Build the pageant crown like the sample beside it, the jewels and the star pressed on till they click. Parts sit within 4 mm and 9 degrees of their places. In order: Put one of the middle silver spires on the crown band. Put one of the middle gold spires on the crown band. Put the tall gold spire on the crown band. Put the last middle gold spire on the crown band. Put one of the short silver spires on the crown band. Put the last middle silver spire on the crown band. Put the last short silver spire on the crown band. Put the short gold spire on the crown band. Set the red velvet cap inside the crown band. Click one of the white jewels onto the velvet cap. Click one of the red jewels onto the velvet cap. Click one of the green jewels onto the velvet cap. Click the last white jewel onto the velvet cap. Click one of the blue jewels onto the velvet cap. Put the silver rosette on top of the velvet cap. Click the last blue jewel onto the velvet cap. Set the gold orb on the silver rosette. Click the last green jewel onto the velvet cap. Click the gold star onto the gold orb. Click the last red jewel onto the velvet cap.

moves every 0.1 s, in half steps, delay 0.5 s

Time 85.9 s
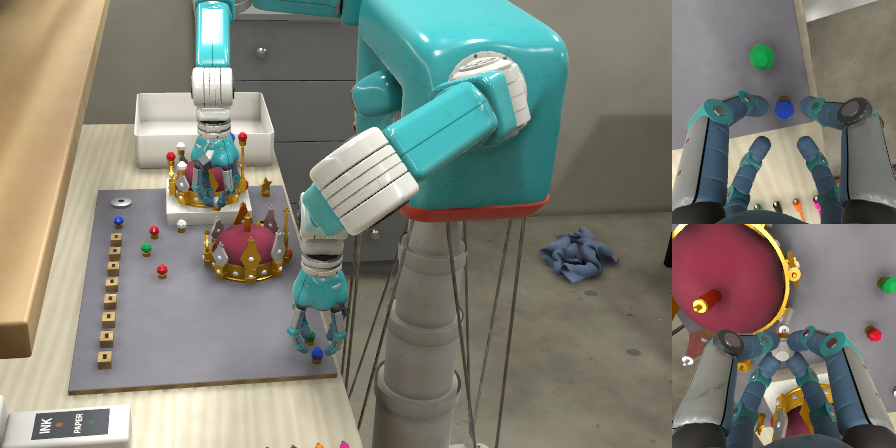C526 R449671619500600500435500576013t500486622i513500622m500512622r487500623e451586684 L500689533500600501576500565039t500526623i526500623m500474623r474500623e509594474

R497514508 L502498500
R502524504
R502524500i477500485m501475483r528500481
R502516500
R502512500
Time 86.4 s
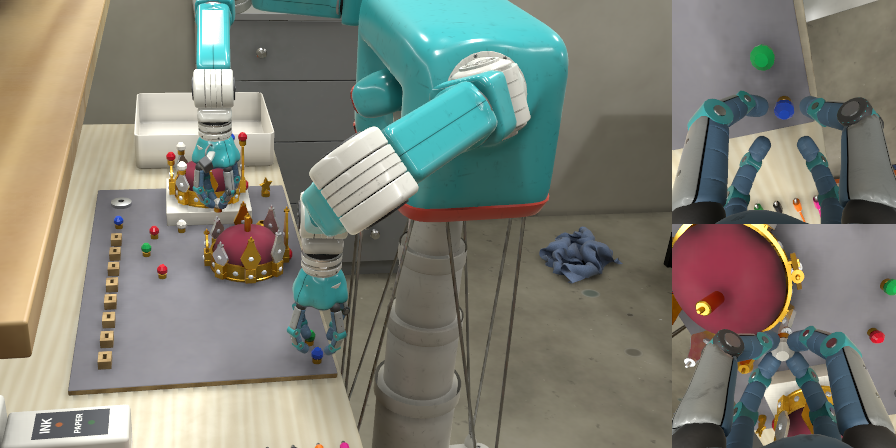C526 R449671619501600500436501577013t500486622i513500622m500512622r487500623e451586684 L500689533500600501576500565039t500526623i526500623m500474623r474500623e509594474

R502516502t500520488i474500482m501472480r530500478
R502516502t500522486i472500479m501469476r533500474
R502514502t500524484i468500475m500466473r535500472
hold
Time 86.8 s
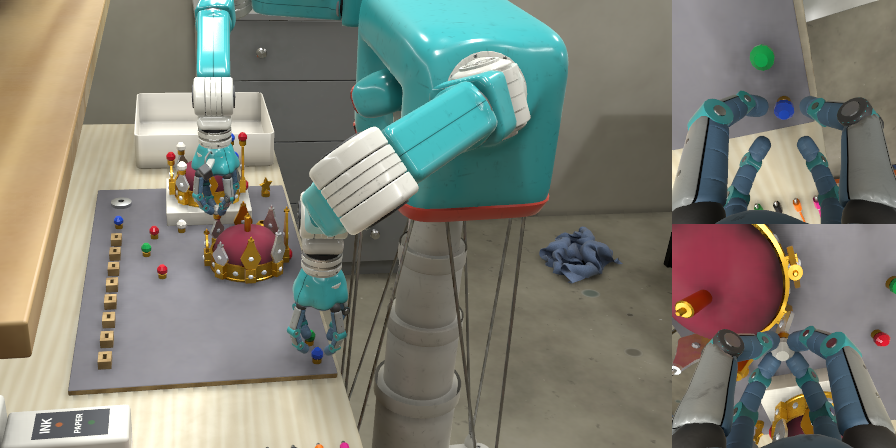C526 R449676620500600500436500576013t500486622i513500622m500512622r487500623e451589684 L500689533500600500576500565039t500526623i526500623m500474623r474500623e509595474

hold
R502506502t500513493i482500490m500481489r520500489
R502498502t500499500i499500500m500499500r501500500
R502498502t500498500i501500500m500501500r499500500
R502498502t500498500i502500500m500502500r498500500
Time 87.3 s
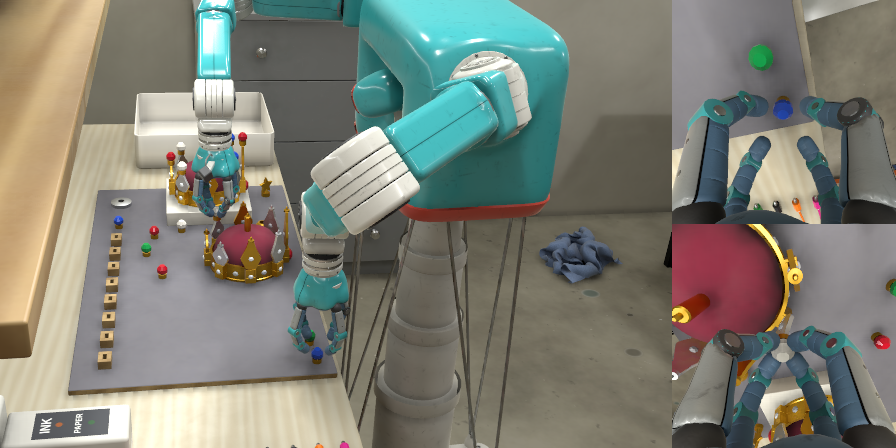C526 R449676620499600499436500576012t500486622i513500622m500512622r487500622e451590684 L500689533500600500576500565039t500526623i526500623m500474623r474500623e509595474

Rt500497499i503500499m500503499r497500499
R502496500t500492500i508500500m500510500r491500500
R498480500t500490501i511500500m500512500r489500500
R492464503t500494501i508500501m500509501
R469464514r496500500
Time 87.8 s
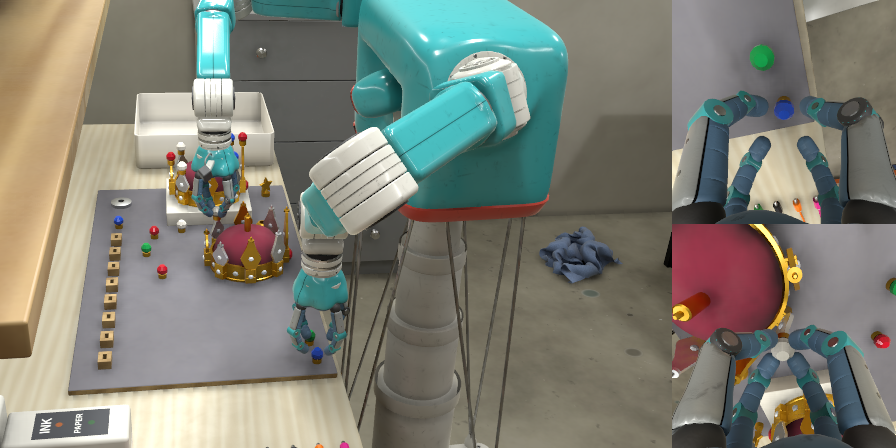C526 R449676620500600500436500576017t500483622i515500623m500514623r485500623e451589684 L500689533500600500576500565039t500526623i526500623m500474623r474500623e509595474

R442476521
R421498528i501500500m500501500
R413520531
R415536531
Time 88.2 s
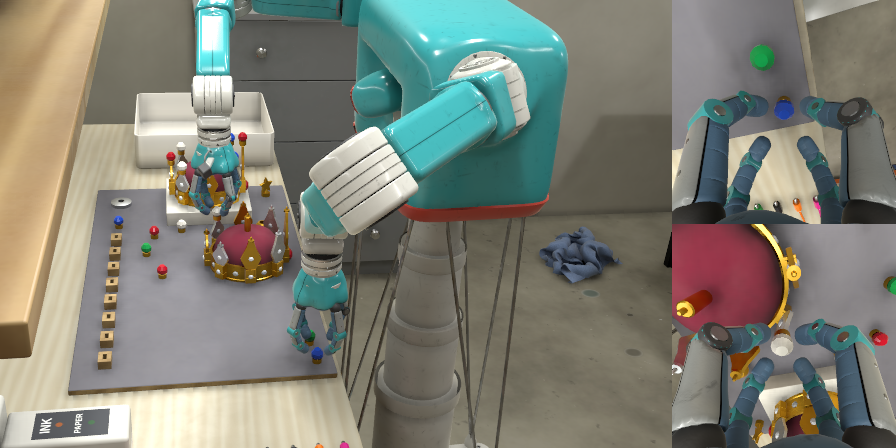C526 R448673620500600500436500576034t500475623i523500622m500523623r477500623e451588685 L500689533500600500576500565039t500526623i526500623m500474623r474500623e509594474

R421544528
R440550521500500502500
R463550513
R483542507
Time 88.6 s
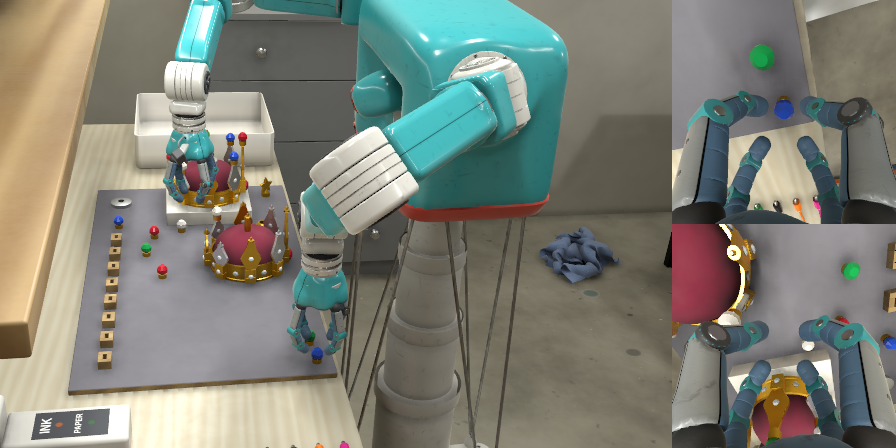C526 R435671626500600500436500577038t500474623i525500623m500525623r474500623e451586689 L500689533500600500576500565039t500526623i526500623m500474623r474500623e509594474

R494530503
R500512500
R502502500
hold
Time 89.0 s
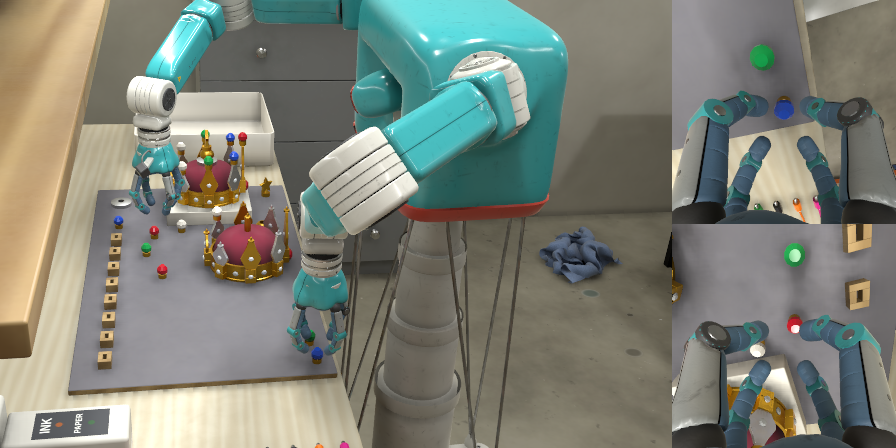C526 R419681631500600500436500577038t500474623i526500623m500526623r474500623e451595688 L500689533500600500576500565039t500526623i526500623m500474623r474500623e509594474

hold
R500510502t500504500i496500500m500496500r504500500
R498524502t500505500m500495500
R500526502t500505500i496500500r505500500
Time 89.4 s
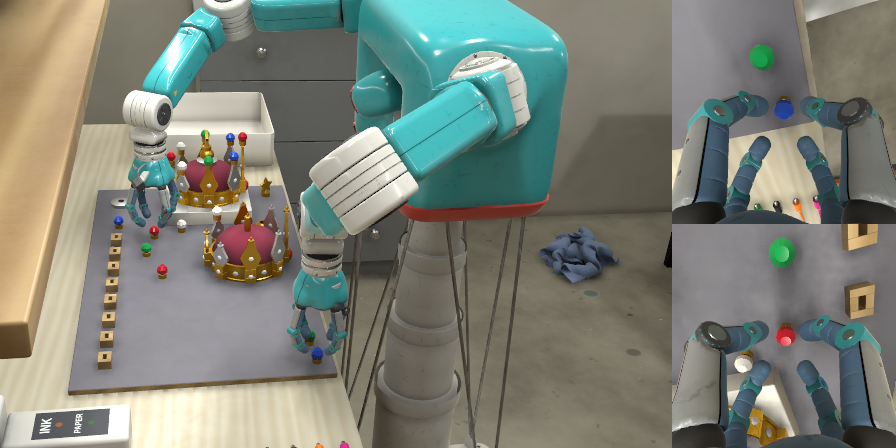C526 R418687632500600500436500576038t500474623i526500623m500526623r474500623e452600686 L500689533500600500576500565039t500526623i526500623m500474623r474500623e509594474

R502520500t500505500i495500500m500495500r505500500
R502510500t500505500m500495500r505500500
Rt500505500i495500500m500495500r505500500
Rt500505500i495500500m500495500r505500500
Rt500505500i495500500m500495500r505500500
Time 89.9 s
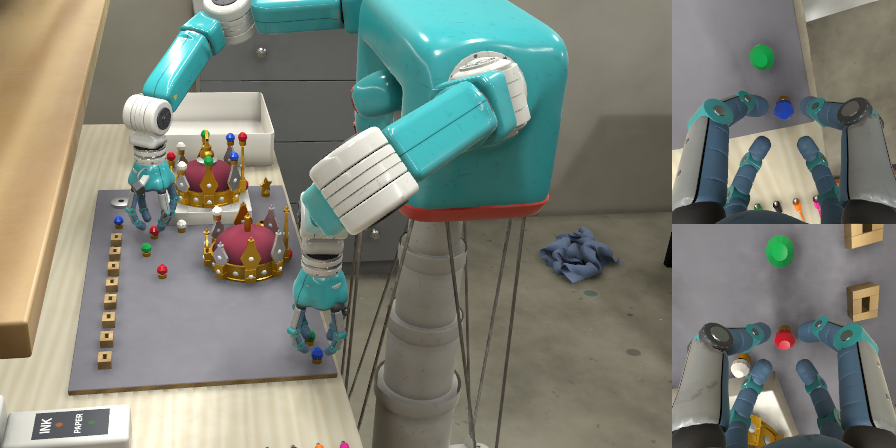C526 R417690632500600500436500577033t500477623i523500623m500523623r477500623e452602685 L500689533500600500576500565039t500526623i526500623m500474623r474500623e509594474

Rt500505500i495500500m500495500r505500500
Rt500500499i495500500m500500499r503500500
Rt500505497i493500497m500492496r508500496
R502496500t500516491i480500487m500477487r521500487
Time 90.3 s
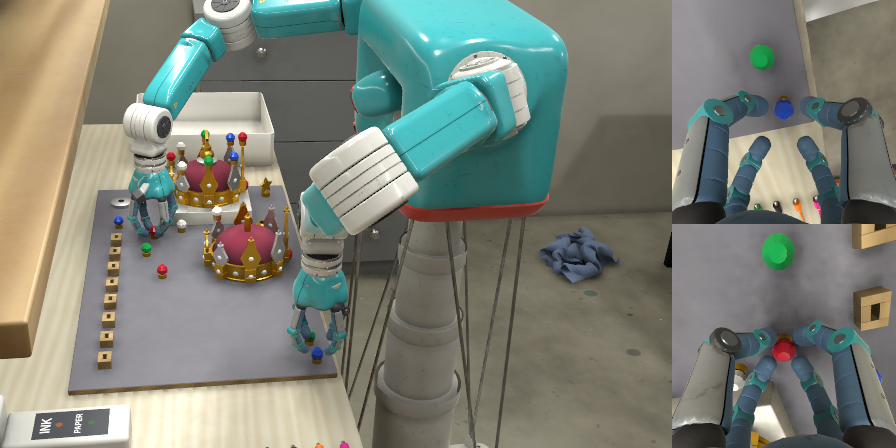C526 R417693632500600500436500577021t500483623i519500623m500518623r482500623e452604685 L500689533500600500576500565039t500526623i526500623m500474623r474500623e509594474

R506484495500498500500t500524484i469500475m500467476r532500475
R515472489500494500500t500525482i467500472m500465472r534500472
R528464478500484500500i468500474e496470498
R539462467500472500500t500524483
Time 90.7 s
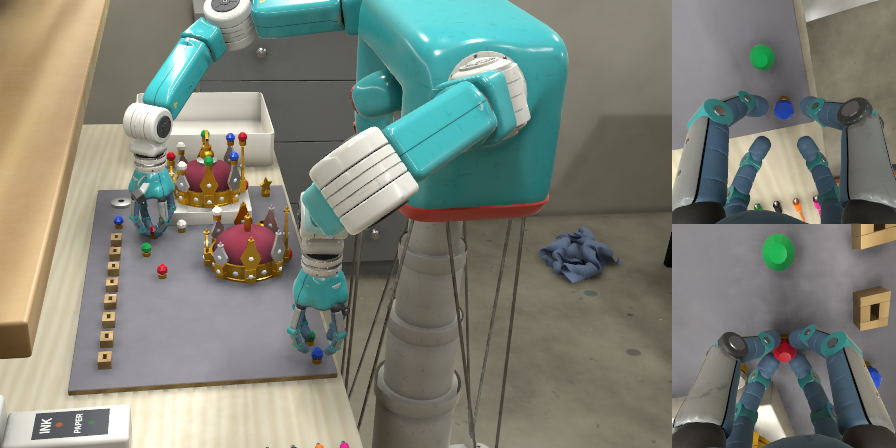C526 R417693632500600500436500576016t500486624i515500624m500516624r485500624e452604685 L500689533500600500576500565039t500526623i526500623m500474623r474500623e509594474

R541464463500468500500
R541466467500466500500
R538466471500466500500
R534466471500466500500
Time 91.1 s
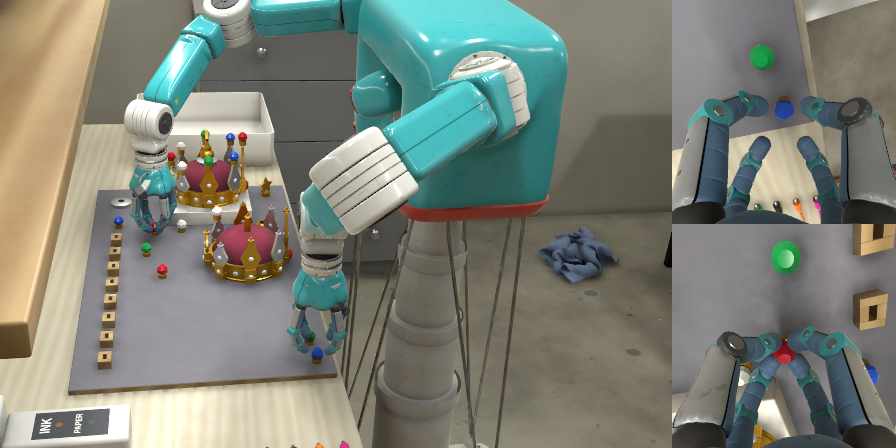C526 R419690631500600500434500575012t500488622i513500622m500514623r487500622e452602685 L500689533500600500576500565039t500526623i526500623m500474623r474500623e509594474

R535466469500466500500
R537466469500468500500
R539468469498468500500
R539470467498466500500
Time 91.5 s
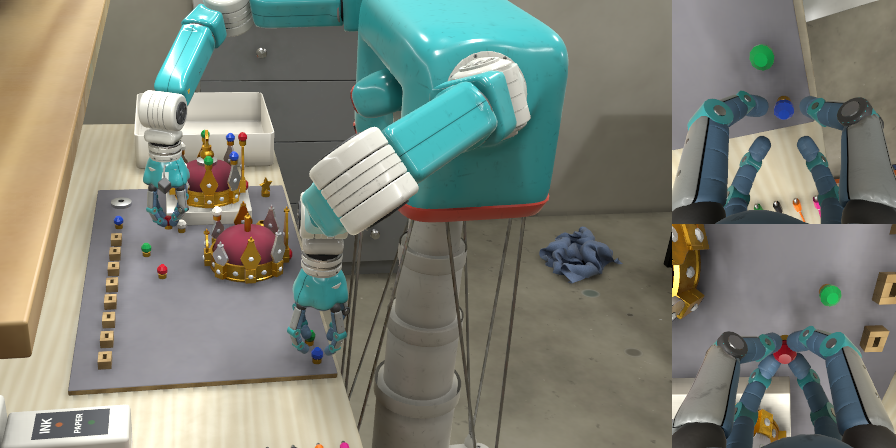C526 R427683624500600500419500558012t500488622i513500622m500514623r487500622e451596683 L500689533500600500576500565039t500526623i526500623m500474623r474500623e509595474

R543476465500468500500
R541482465500474500500
R532494473500482500500
R519504484500492500500
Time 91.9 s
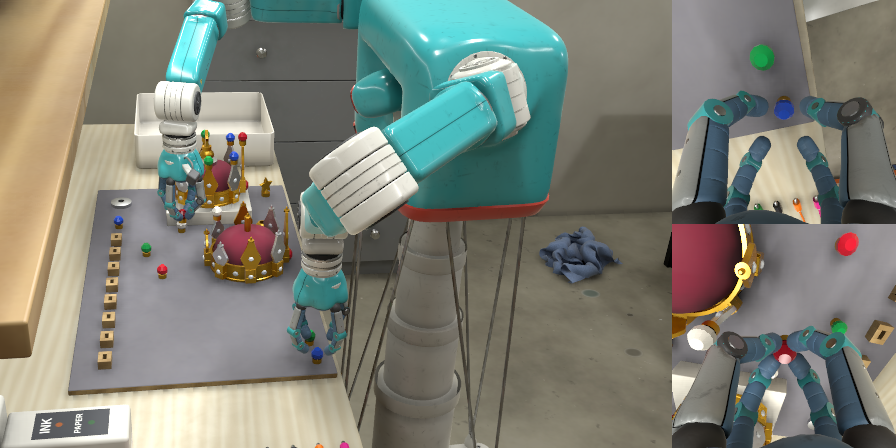C526 R435676617500600501406500535012t500488622i513500622m500514623r487500622e450592680 L500689533500600500576500565039t500526623i526500623m500474623r474500623e509595474

R511504493
hold
hold
hold
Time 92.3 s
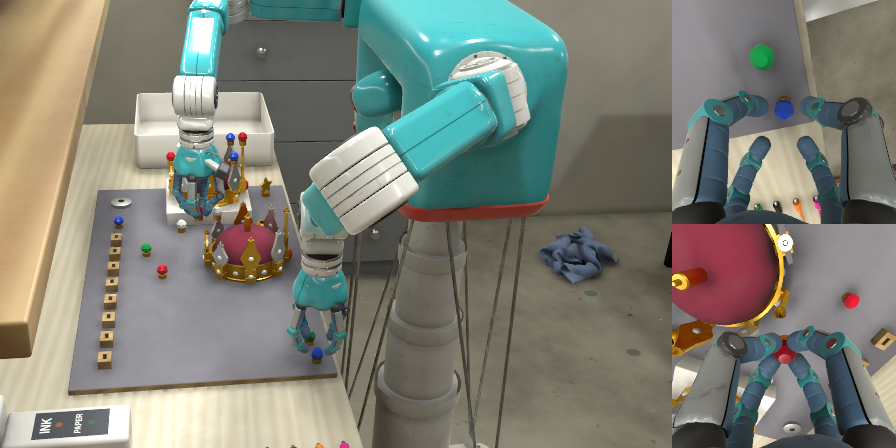C526 R443671609500600500401500513012t500488622i513500622m500514623r487500622e450589675 L500689533500600500576500565039t500526623i526500623m500474623r474500623e509595474

R500502502
R500506500
R502510500
R502514500
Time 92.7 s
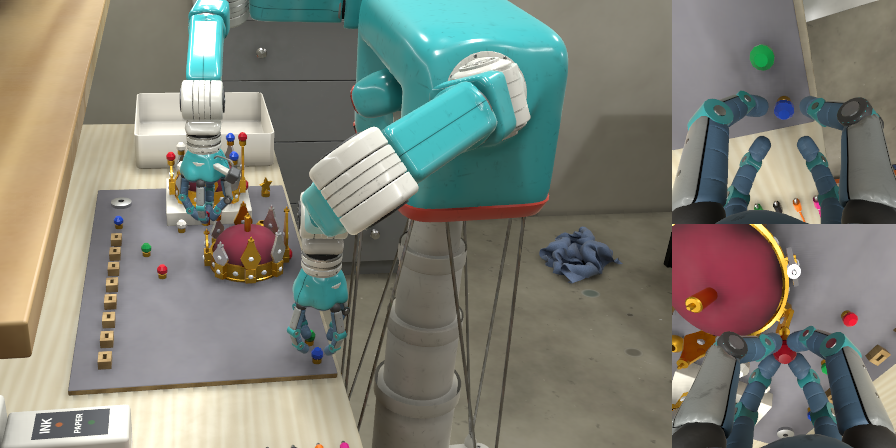C526 R446672607500600500400500509012t500488622i513500622m500514623r487500622e450590672 L500689533500600500576500565039t500526623i526500623m500474623r474500623e509595474

R502514500
R502512500
R502512500
R502514502
R502514502
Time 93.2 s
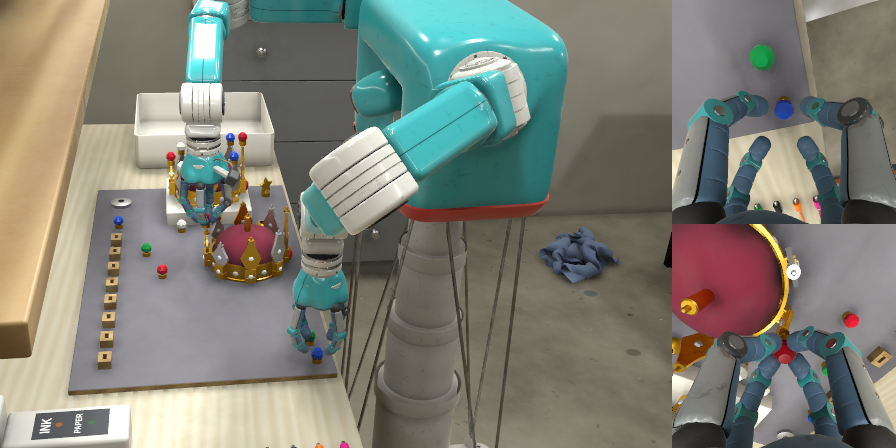C526 R446674607500600500400500509012t500488622i513500622m500514623r487500622e450591672 L500689533500600500576500565039t500526623i526500623m500474623r474500623e509595474

hold
hold
R502506502t500513493i482500489m500481489r519500489
R502498502t500500501i499500500m500499500r501500500
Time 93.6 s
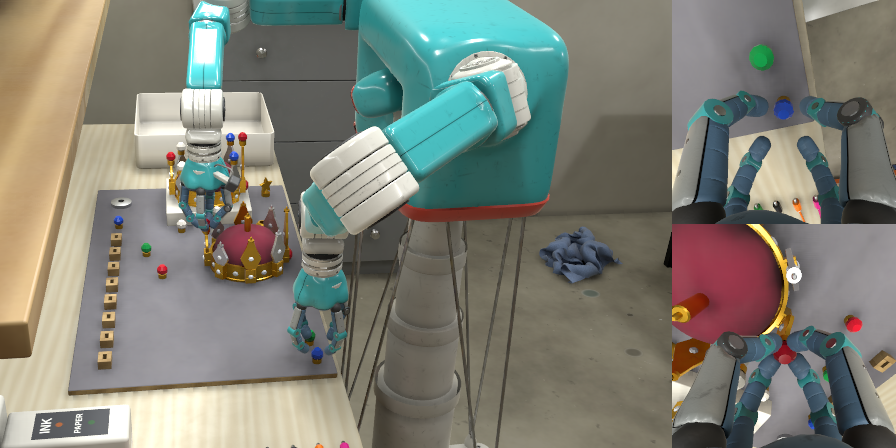C526 R446676606499600500400499509012t500488622i513500622m500514622r487500622e450592672 L500689533500600500576500565039t500526623i526500623m500474623r474500623e509594474

Rt500499500i501500500m500501500r499500500
Rt500498500i502500500m500502500r498500500
R502500502t500497499i503500499m500503499r497500499
R502496502t500492500i508500500m500508500r492500500
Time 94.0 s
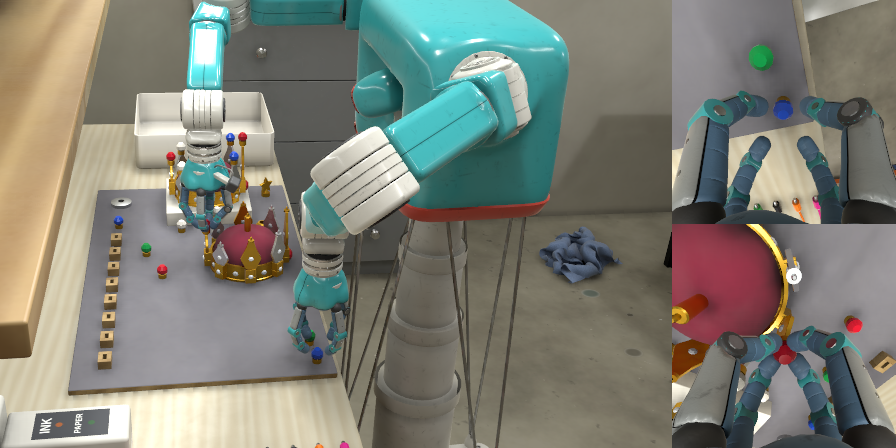C526 R446676606499600500400499509012t500488622i513500622m500514622r487500622e450593672 L500689533500600500576500565039t500526623i526500623m500474623r474500623e509595474

R500480504t500488500i511500500m500510500r489500500
R495466508t500491501i508500501r491500501
R480468524500502500500t500495500m500504500
R460480543500506500500e501478538
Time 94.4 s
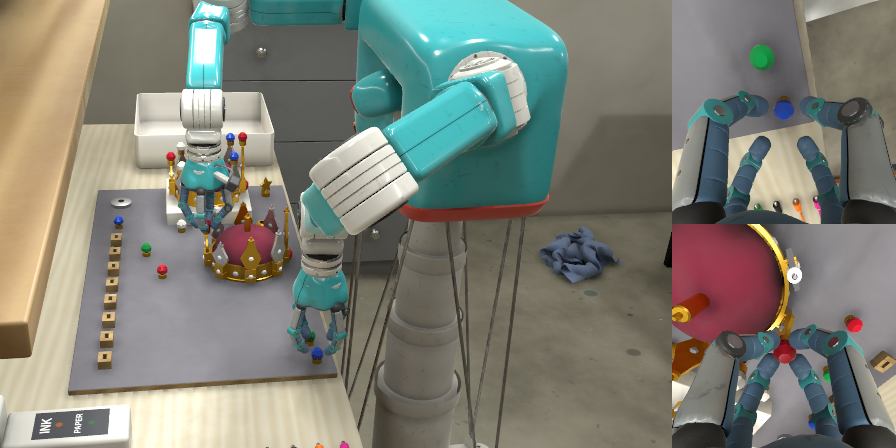C526 R446676607500600500400500509017t500486623i515500623m500516623r485500623e450592672 L500689533500600500576500565039t500526623i526500623m500474623r474500623e509595474

R442504547500508500500i501500500e501500534
R427528538500510500500e501524518
R422542518500510500500
R424546498500510500500
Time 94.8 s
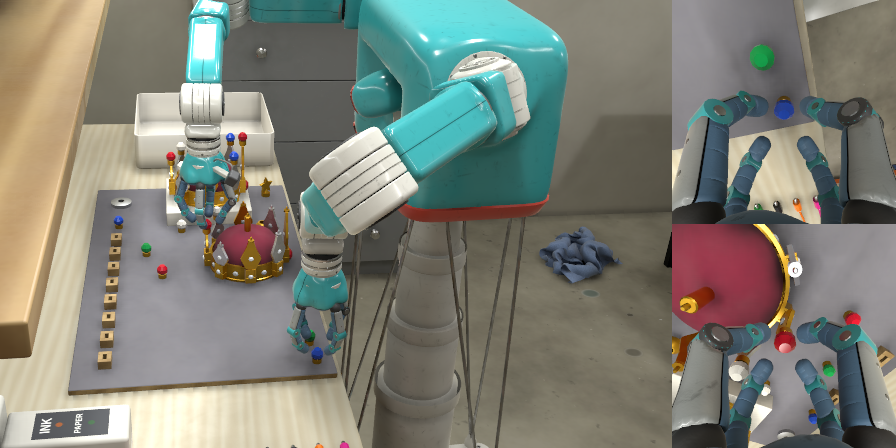C526 R445673608500600500400500509036t500475623i524500623m500525623r476500623e450590673 L500689533500600501576500565039t500526623i526500623m500474623r474500623e509594474

R437544487500508502500
R453538482500506502500
R473530486
R489522493
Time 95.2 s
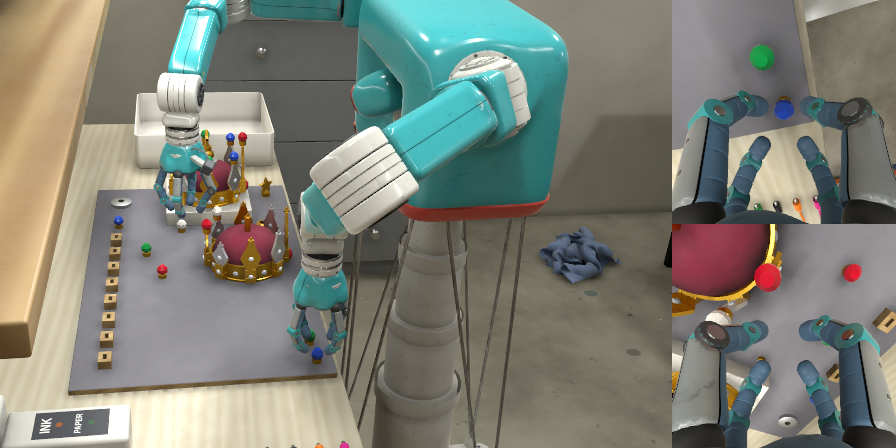C526 R431675617500600500401500516039t500474623i526500623m500526623r474500623e450592679 L500689533500600500576500565039t500526623i526500623m500474623r474500623e509595474

R496510498
hold
R502498500
hold
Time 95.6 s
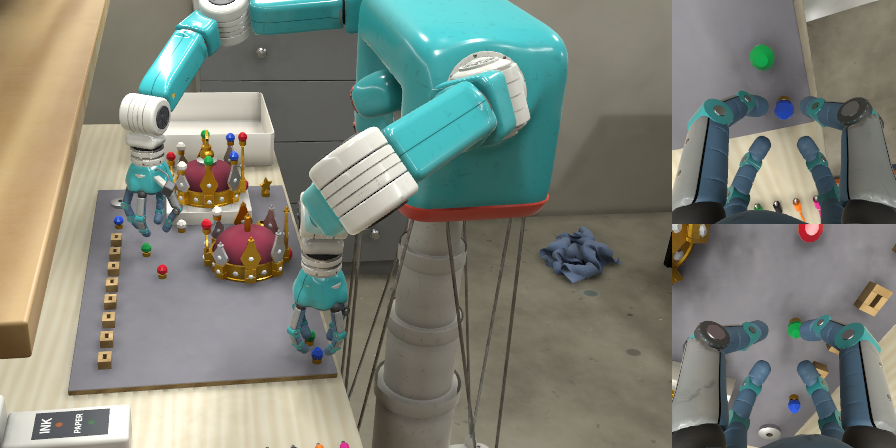C526 R419684615500600500402500521039t500474623i526500623m500526623r474500623e451600672 L500689533500600500576500565039t500526623i526500623m500474623r474500623e509594474

R502500502t500504500i496500500m500497500r504500500
R500512502t500505500i495500500m500496500r505500500
R500524504r505500500
R500526504t500505500i495500500m500496500r505500500
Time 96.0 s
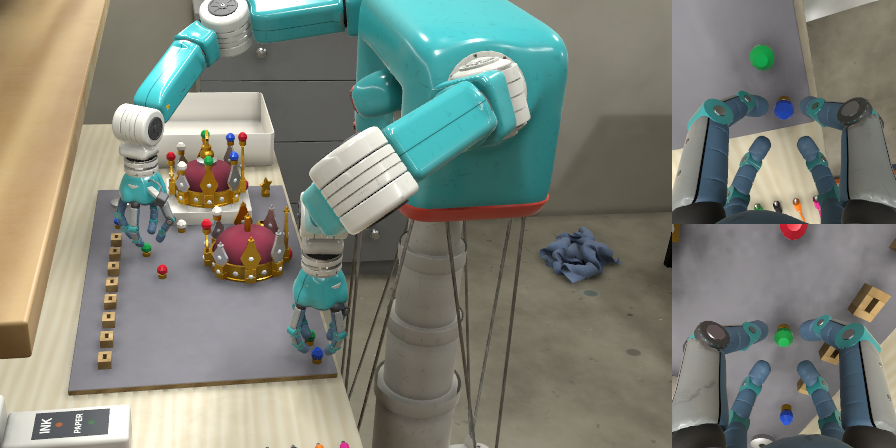C526 R417687614500600500402500521039t500474623i526500623m500526623r474500623e451603670 L500689533500600500576500565039t500526623i526500623m500474623r474500623e509594474

R500520502t500505500i495500500m500496500r505500500
R502510500t500505500i495500500m500496500r505500500
Rt500505500i495500500m500496500r505500500
Rt500505500i495500500m500496500r506500500
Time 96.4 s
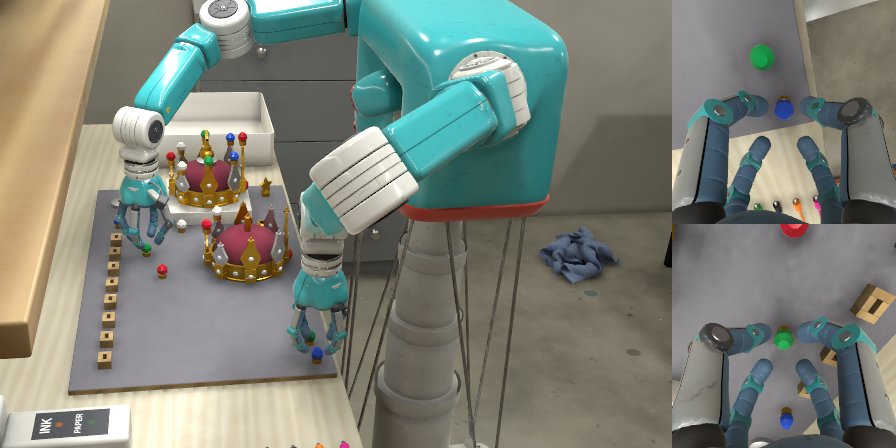C526 R417690615500600500402500521031t500478623i522500623m500523623r478500623e452605669 L500689533500600500576500565039t500526623i526500623m500474623r474500623e509594474

Rt500505500i495500500m500496500r506500500
Rt500505500i494500500m500496500r506500500
Rt500504498i493500496m500494497r508500496
Rt500514491i479500486m500480488r522500486
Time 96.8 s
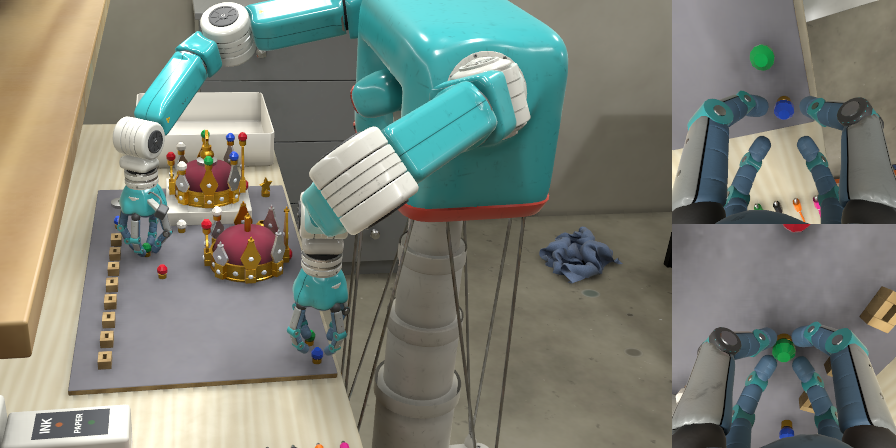C526 R417693615500600500402500521023t500483623i517500623m500519623r482500623e452607668 L500689533500600500576500565039t500526623i526500623m500474623r474500623e509594474

R502496500t500522484i468500475m500469477r533500474
R507484507t500524482i465500471m500467474r535500470
R517470517t500523483i466500472r534500471
R537460533t500522484r533500473
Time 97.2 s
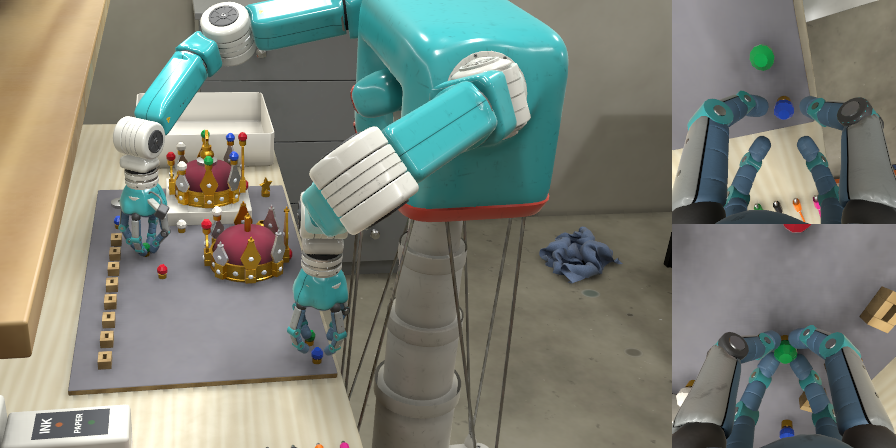C526 R417693615500600500402500521016t500487624i514500624m500516623r486500625e452607669 L500689533500600500576500565039t500526623i526500623m500474623r474500623e509594474

R556456547r533500473
R566448548
R575442542
R580440533
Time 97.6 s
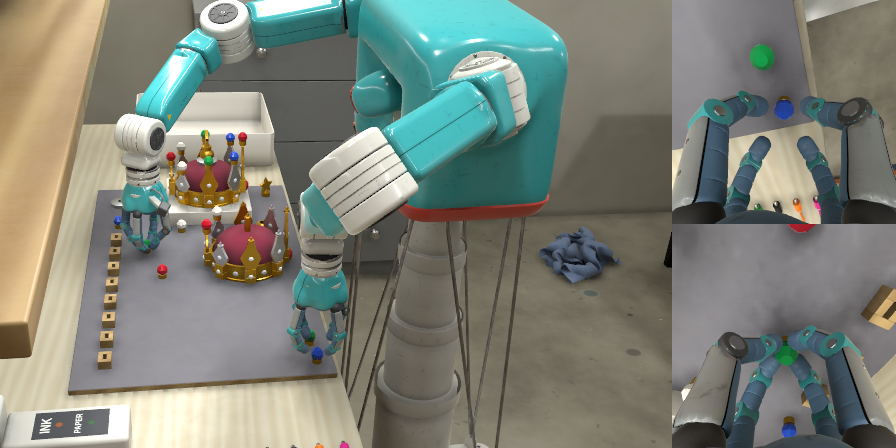C526 R418691616500600500402500521012t500489622i513500623m500515622r488500623e452606670 L500689533500600501576500565039t500526623i526500623m500474623r474500623e509594474

R582440525
R583444515e508452525
R584450505
R576464498
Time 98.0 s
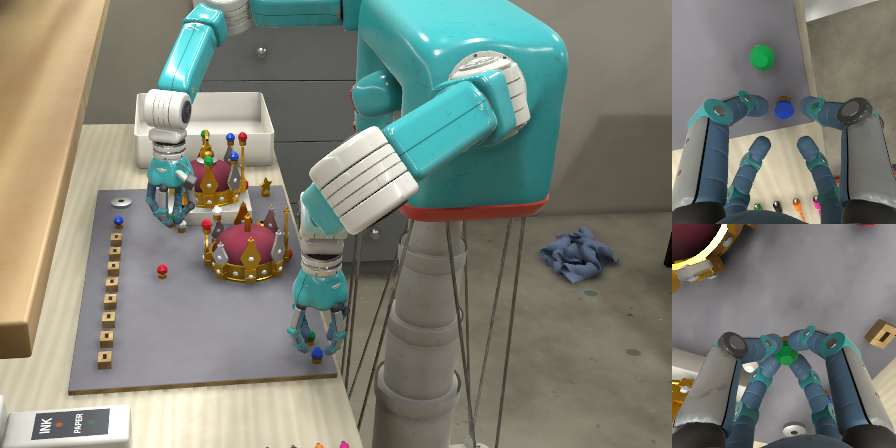C526 R430682625499600500402499522012t500489622i513500623m500515622r488500623e451596683 L500689533500600500576500565039t500526623i526500623m500474623r474500623e509594474

R565478493
R547494492500500498500
R531504492
R514504497
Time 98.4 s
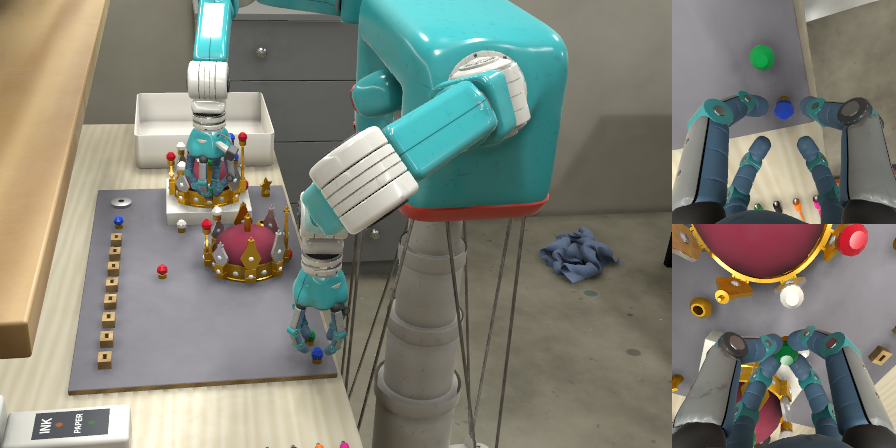C526 R447669629499600500402499522012t500489622i513500623m500515622r488500623e453585693 L500689533500600500576500565039t500526623i526500623m500474623r474500623e509594474

hold
R502498500
hold
hold
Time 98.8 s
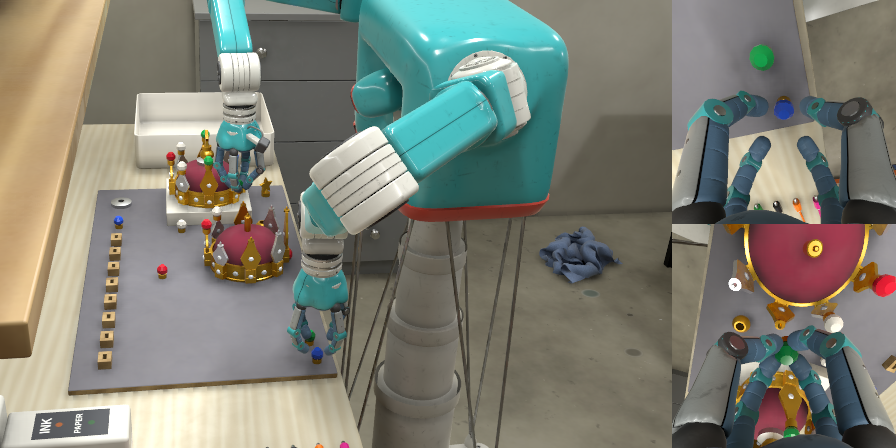C526 R460666628499600500402499522012t500489622i513500623m500515622r488500623e453582692 L500689533500600500576500565039t500526623i526500623m500474623r474500623e509594474

R502504500
R504510500
R504514500
R502516498
R500516498
R502514500
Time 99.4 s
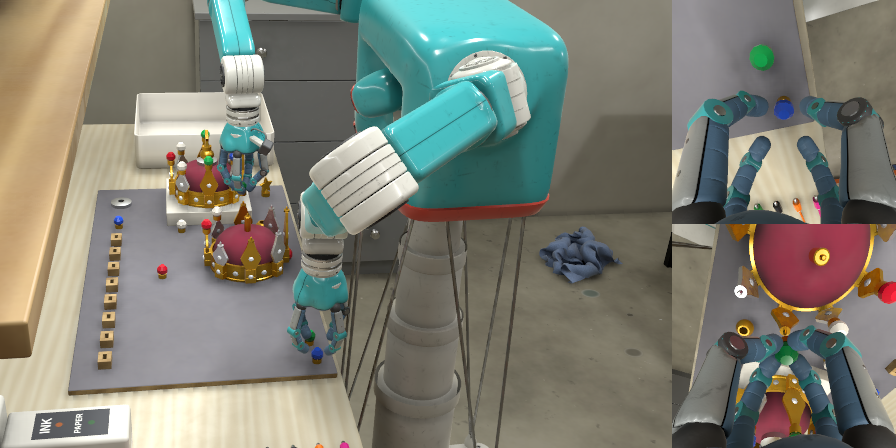C526 R461668627500600500402500522012t500489622i513500623m500515622r488500623e452583692 L500689533500600500576500565039t500526623i526500623m500474623r474500623e509594474

R502512502
R502512502
hold
Ri466501473m501467476r533501474
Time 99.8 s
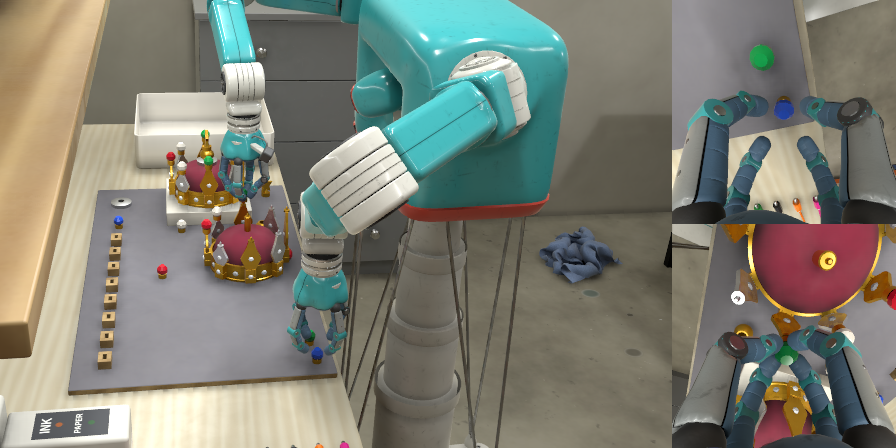C526 R461671627500600500402500521012t500489622i513500623m500515622r488500623e452585691 L500689533500600500576500565039t500526623i526500623m500474623r474500623e509594474

Ri466501473m501468476r533501474
Ri466501473m501468476r533501474
Rt500517489i473501481m501474483r526501482
R500504502t500506497i490500495m500490496r510500495
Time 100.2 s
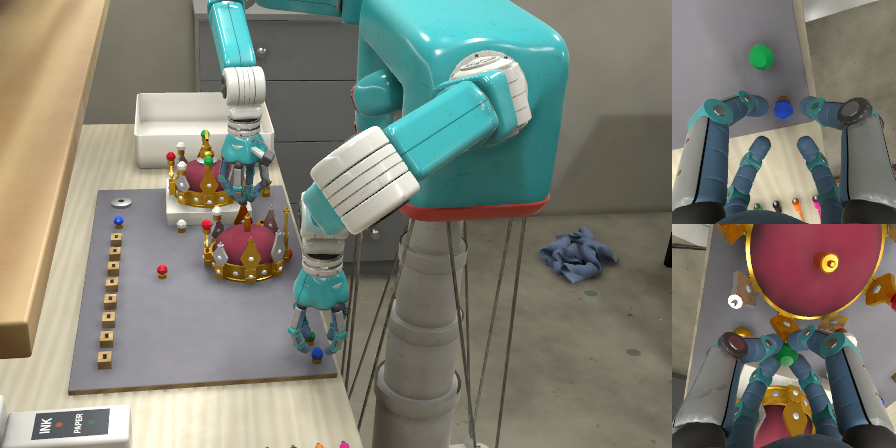C526 R461672627499600499402499521012t500489622i513500622m500515622r488500622e452586691 L500689533500600500576500565039t500526623i526500623m500474623r474500623e509594474

R500498502t500499500i501500500m500501500r499500500
Rt500498500i502500500m500502500r498500500
Rt500497500i502500500m500503500r498500500
Rt500497500i503500500m500503500r497500500
R502494502t500488500i511500500m500511500r488500500
R500478502i510500500m500509501
R496462502500502500500t500492501i507500500m500505501
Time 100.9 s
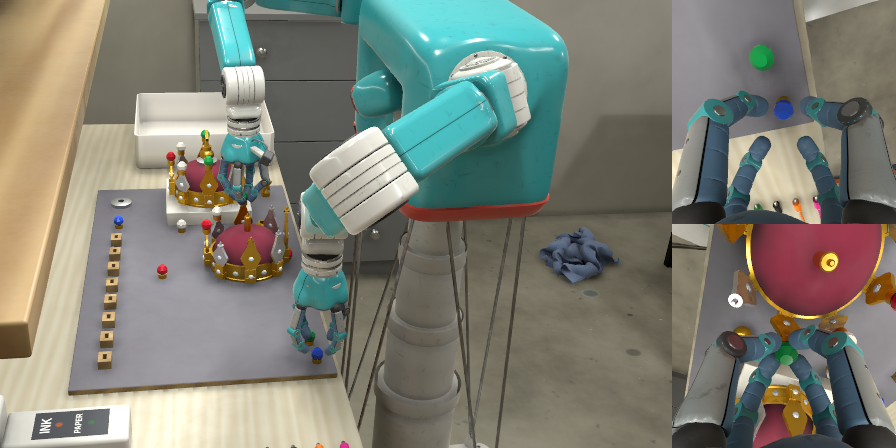C526 R461672627500600500402500522016t500487622i515500623m500517622r486500623e452586691 L500689533500600500576500565039t500526623i526500623m500474623r474500623e509595474

R482454505500508500500r496500500
R463456511502514500500
R445486516508520503500
R432518517514524505500e495504484
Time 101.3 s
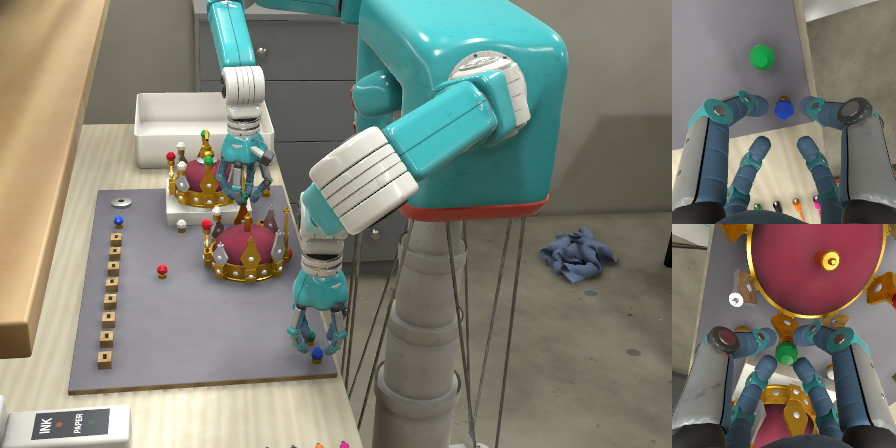C526 R461672627500600500402500522030t500479622i521500623m500523622r480500623e452586691 L500689533500600500576500565039t500526623i526500623m500474623r474500623e509594474

R432540517517524509500e491516467
R438548517521522512500
R440556519519524512500
R442558519515524513500
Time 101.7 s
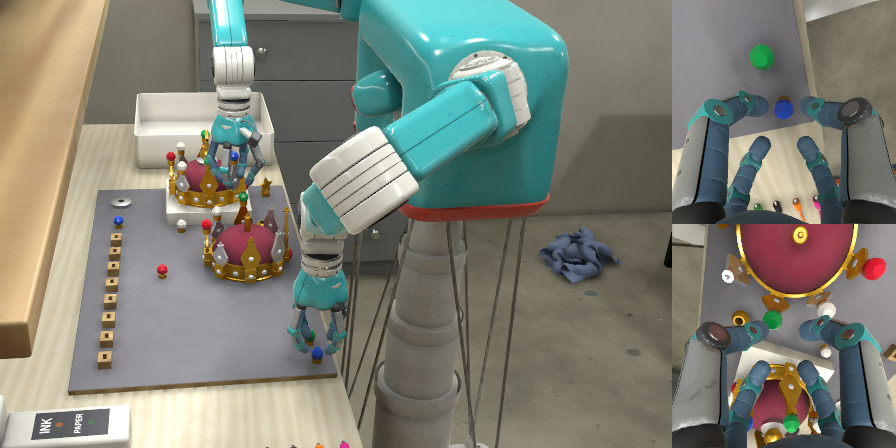C526 R455663629499600501404499529038t500474623i526500623m500526623r474500623e453580694 L500689533500600500576500565039t500526623i526500623m500474623r474500623e509594474

R454558520507520509500
R468552517502516506500
R483540513500510504500
R493526507
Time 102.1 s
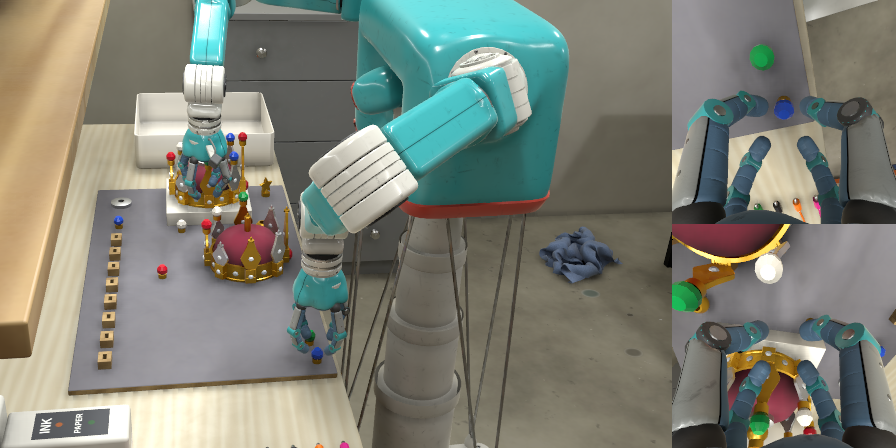C526 R440672633495599515412488545038t500474623i526500623m500526623r474500623e452583688 L500689533500600500576500565039t500526623i526500623m500474623r474500623e509594474

R498512502
hold
hold
hold
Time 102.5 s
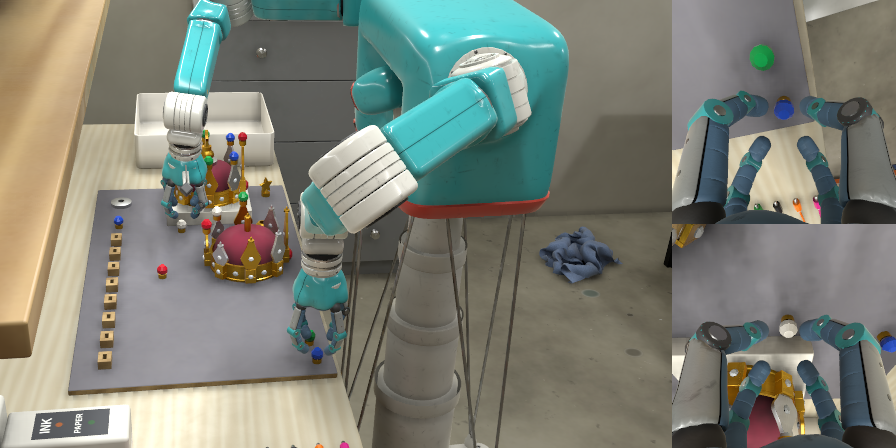C526 R431685638492597521420481557038t500474623i526500623m500526623r474500623e451592684 L500689533500600500576500565039t500526623i526500623m500474623r474500623e509594474

R502502502t500506500i495500500m500495500r504500500
R500508504
R500514506t500506500m500495500r504500500
R500516504t500506500i495500500m500495500r505500500
R500516504498500500500t500506500i495500500m500495500
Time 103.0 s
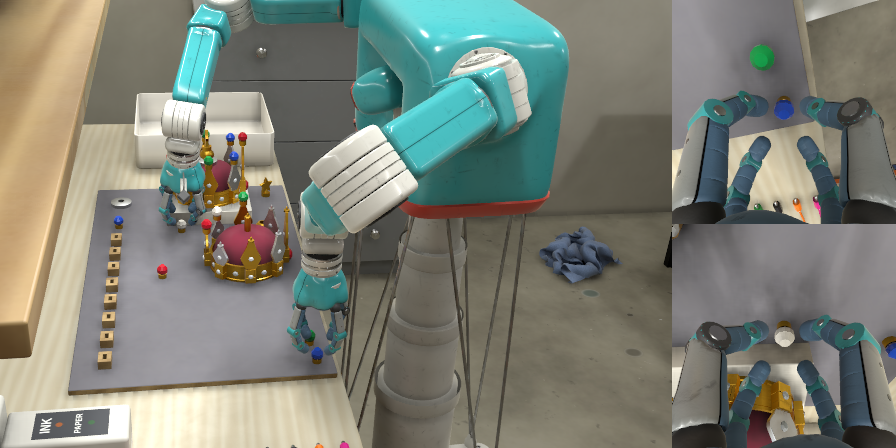C526 R430688638491597521420480557038t500474623i526500623m500526623r474500623e451595684 L500689533500600500576500565039t500526623i526500623m500474623r474500623e509594474

R500514504t500506500i495500500m500495500r505500500
Rt500506500i495500500m500494500r505500500
R502502502t500506500i495500500m500494500r504500501
Rt500501499i495500500m500499499r504500500
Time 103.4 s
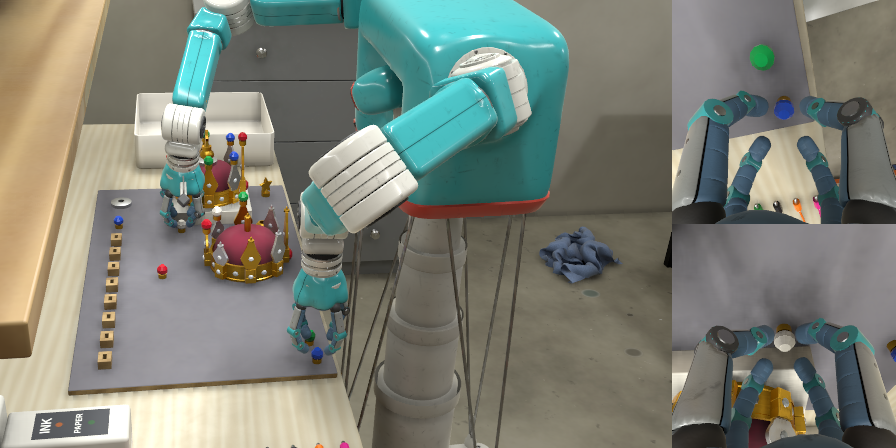C526 R430690639491597521420480557027t500481623i521500623m500521623r478500623e451596684 L500689533500600500576500565039t500526623i526500623m500474623r474500623e509594474

Rt500500499i495500500m500500499r505500500
Rt500503498i498500499m500496498r502500499
R502496502t500514494i485500492m500482492r515500492
R502482498t500522487i472500480m500469481r527500481
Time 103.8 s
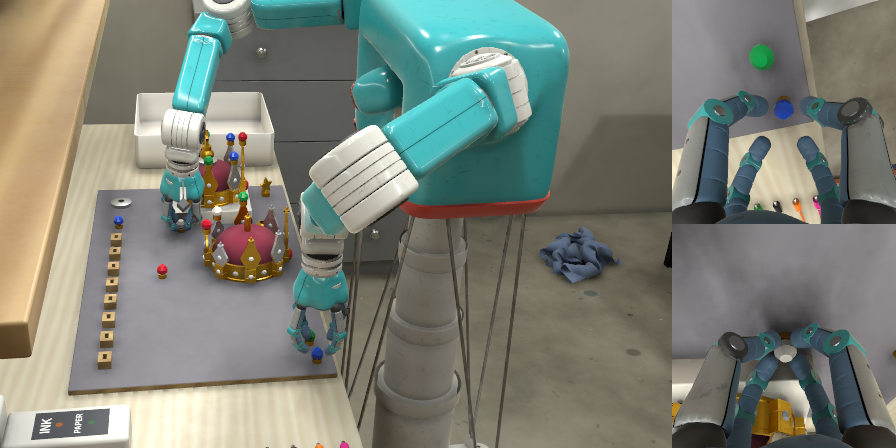C526 R429693640491597521420481557016t500487624i516500623m500516624r483500623e451598684 L500689533500600500576500565039t500526623i526500623m500474623r474500623e509594474

R505464492502498500500t500527481i465500471m500463471r534500472
R512442477502488498500
R519430463500476494500i467500473r532500474
R524432452499470492500i468500473
R528442446497470492500m500464471
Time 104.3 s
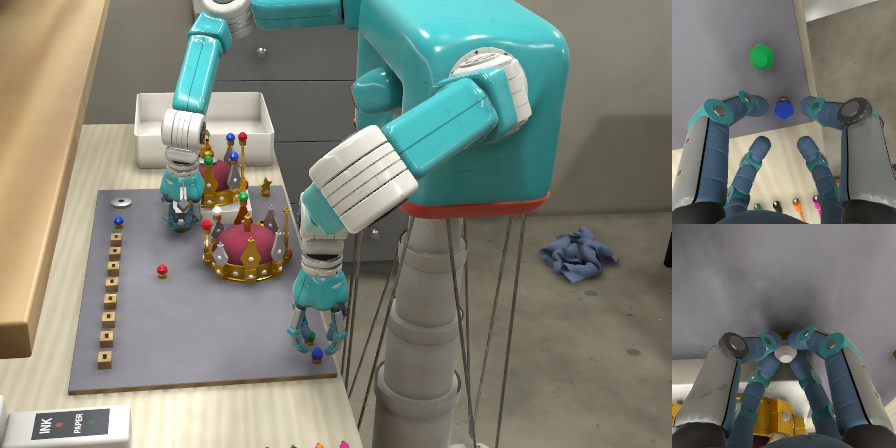C526 R430693640491598520420481557014t500488623i514500623m500516623r486500623e451598684 L500689533500600500576500565039t500526623i526500623m500474623r474500623e509594474

R531450442493470491500
R531456444489470489500
R530464446487470489500
R531466444485470491500
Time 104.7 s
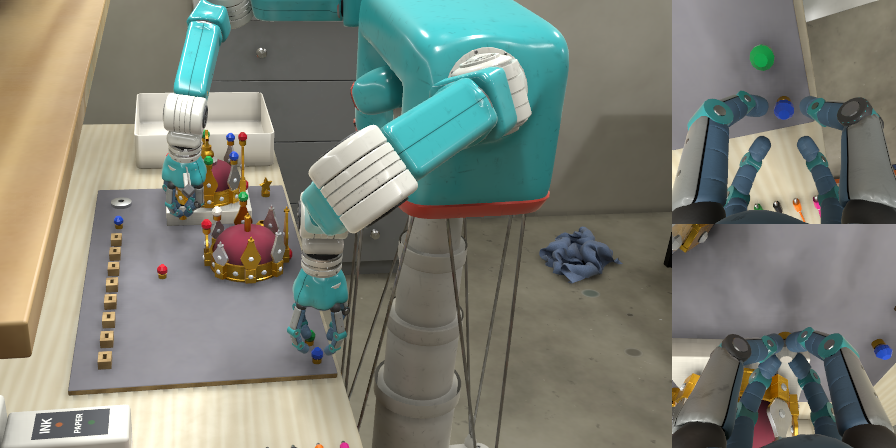C526 R432680634492598520413483547011t500490623i512500622m500515623r488500622e451590682 L500689533500600500576500565039t500526623i526500623m500474623r474500623e509594474

R533470442485470493500
R533472438487470493500
R538482433490470495500
R538496431494470498500
